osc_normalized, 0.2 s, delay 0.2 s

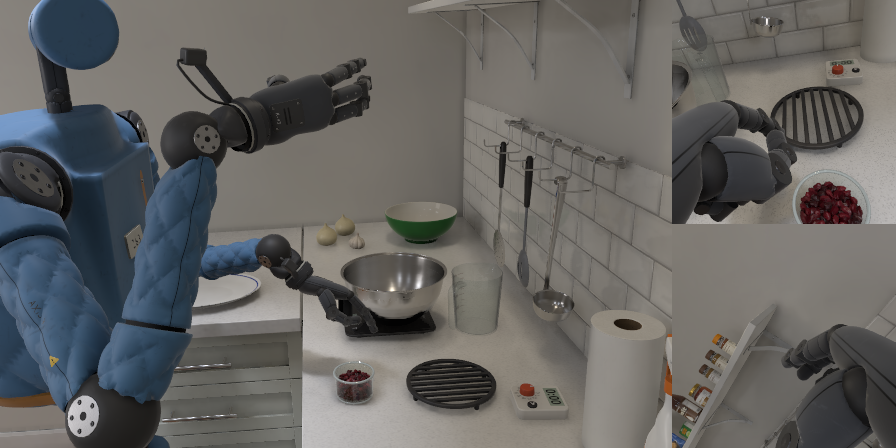R 430 -179 646, 22 96 16, 97 -23 6, 96, tips 17 -13 122, 29 106 124, 6 107 125, -18 107 121. L 457 112 116, 14 -42 -90, -95 -32 0, 0, tips 35 -77 94, 30 -110 121, 6 -40 64, -13 -38 60. Camera 418 -1027 702, 3 96 -29, 100 -5 -5

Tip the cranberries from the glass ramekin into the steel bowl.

[0.000, 0.002, 0.000, 0.000, 0.000, 0.000, -1.00, 0.000, 0.000, 0.000, 0.000, 0.000, 0.000, 0.000, 0.000, 0.000, 0.000, 0.000, 0.000, 0.003, -0.002, -0.001, 0.000, 0.000, 0.000, 1.00, 0.000, 0.000, 0.000, 0.000, 0.000, 0.000, 0.000, 0.000, 0.000, 0.000, 0.000, 0.000]
